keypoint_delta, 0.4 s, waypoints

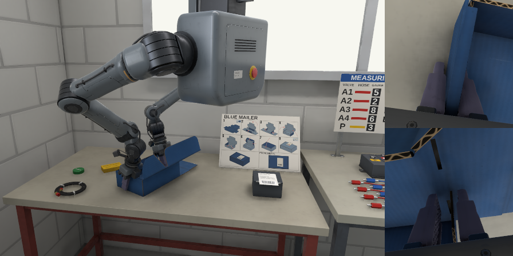R -126 560 1346, 27 94 -19, 58 0 81, 24. L -293 577 1164, -28 93 22, 59 -1 81, 14. Base. Camera 599, 0 26 97, 100 0 0

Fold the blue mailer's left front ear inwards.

R496424512496503509490502498 L512523485484495504489494512 B500500500
